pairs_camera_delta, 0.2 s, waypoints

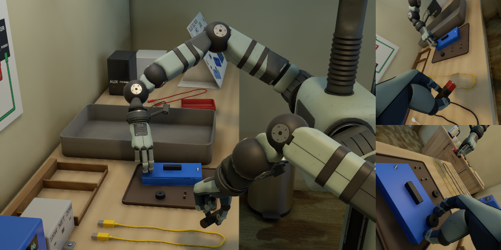R -113 109 1192, -1 91 41, 19 40 -90, 38, tips 12 14 104, 20 64 105, 6 65 105, -9 34 55. L 51 184 871, -1 91 40, 67 30 -67, 5, tips 14 -28 104, 13 -52 105, 5 -38 53, -8 -37 47. Base. Camera 630, 1 -92 -40

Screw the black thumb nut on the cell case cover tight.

R: position x=+1 y=+0 z=-1 rotation rx=+0.2 ry=-43.4 rz=-19.4 grip=-2 thumb thumb_x=+0 thumb_y=+2 thumb_z=+0 index index_x=+0 index_y=-1 index_z=+0 middle middle_x=+0 middle_y=+0 middle_z=+0 ring ring_x=+0 ring_y=+0 ring_z=+0 | L: position x=+0 y=+0 z=+0 rotation rx=+0.0 ry=-0.3 rz=+0.2 grip=-5 thumb thumb_x=+1 thumb_y=-15 thumb_z=-5 index index_x=+2 index_y=+14 index_z=-5 middle middle_x=+0 middle_y=+0 middle_z=+0 ring ring_x=+0 ring_y=+1 ring_z=+0 | base forward=+0 left=+0 turn_left=+0.0
